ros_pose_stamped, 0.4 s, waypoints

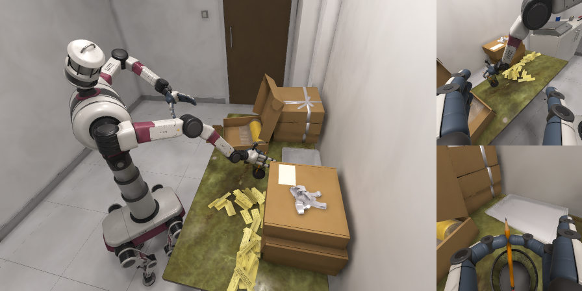R 787 -321 145, 90 -10 -41, -11 -99 0, 1, tips 0 -12 129, 23 89 140, 0 7 130, -23 86 142. L 467 48 418, 18 -92 -34, -96 -8 -28, 126, tips 0 76 145, 23 -74 147, 0 -74 147, -23 -74 147. Camera 106 -1087 1078, 34 69 -64, 86 -51 -9
right_pose: {position: {x: 0.7871, y: -0.3214, z: 0.1449}, orientation: {x: 0.840, y: -0.047, z: 0.540, w: 0.029}}
right_gripper: {position: 0.0007}
right_thumb: {thumb_x: 0.0000, thumb_y: -0.0119, thumb_z: 0.1286}
right_index: {index_x: 0.0230, index_y: 0.0893, index_z: 0.1399}
right_middle: {middle_x: 0.0000, middle_y: 0.0066, middle_z: 0.1303}
right_ring: {ring_x: -0.0230, ring_y: 0.0856, ring_z: 0.1420}
left_pose: {position: {x: 0.4672, y: 0.0476, z: 0.4179}, orientation: {x: 0.545, y: -0.612, z: 0.492, w: 0.294}}
left_gripper: {position: 0.1261}
left_thumb: {thumb_x: 0.0000, thumb_y: 0.0758, thumb_z: 0.1449}
left_index: {index_x: 0.0230, index_y: -0.0741, index_z: 0.1465}
left_middle: {middle_x: 0.0000, middle_y: -0.0741, middle_z: 0.1465}
left_ring: {ring_x: -0.0230, ring_y: -0.0741, ring_z: 0.1465}

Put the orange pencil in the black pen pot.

right_pose: {position: {x: 0.7872, y: -0.3213, z: 0.1451}, orientation: {x: 0.840, y: -0.047, z: 0.540, w: 0.029}}
right_gripper: {position: 0.0100}
right_thumb: {thumb_x: 0.0000, thumb_y: -0.0174, thumb_z: 0.1283}
right_index: {index_x: 0.0230, index_y: 0.0891, index_z: 0.1400}
right_middle: {middle_x: 0.0000, middle_y: 0.0115, middle_z: 0.1304}
right_ring: {ring_x: -0.0230, ring_y: 0.0853, ring_z: 0.1422}
left_pose: {position: {x: 0.4672, y: 0.0476, z: 0.4179}, orientation: {x: 0.546, y: -0.612, z: 0.491, w: 0.294}}
